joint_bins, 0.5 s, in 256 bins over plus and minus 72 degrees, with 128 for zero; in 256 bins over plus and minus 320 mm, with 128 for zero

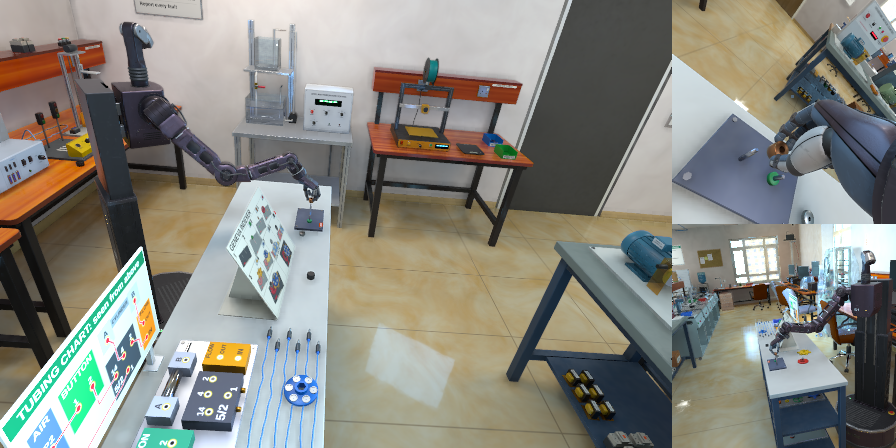R joints 34 23 9 69 -1 -72 24, 581 -423 104, 0 -1 -100, 76 -65 0, 14, tips 11 28 105, 19 55 104, 3 54 103, -8 34 56, -18 33 50. Torso joints 741. Base. Camera -298 -1648 868, 56 66 -51, 79 -61 9

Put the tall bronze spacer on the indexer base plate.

134 127 127 116 128 134 127 0 128 128 128 128 128 128 128 128 128 128 128 128 128 128 128 128 128 128 128
